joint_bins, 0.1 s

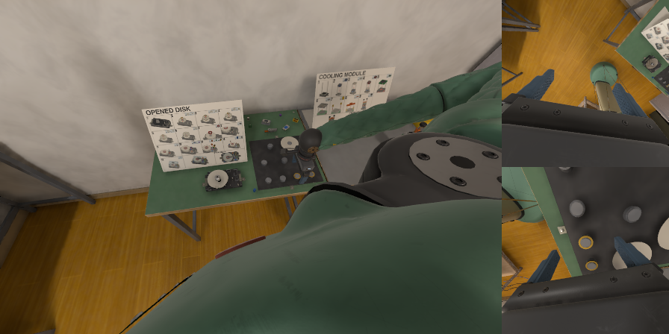R joints 75 89 -122 136 -128 60 -9, 361 -441 65, 0 0 -100, 92 -39 0, 103. L joints 159 77 -134 117 113 -106 38, 548 498 643, 0 0 -100, 0 -100 0, 110. Torso joints 870. Base. Head -32 58. Camera 115 -36 770, 45 -28 -85, -52 -85 0

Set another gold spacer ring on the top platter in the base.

127 128 128 127 127 127 128 238 128 128 128 128 128 128 128 255 128 128 128 128 128 128
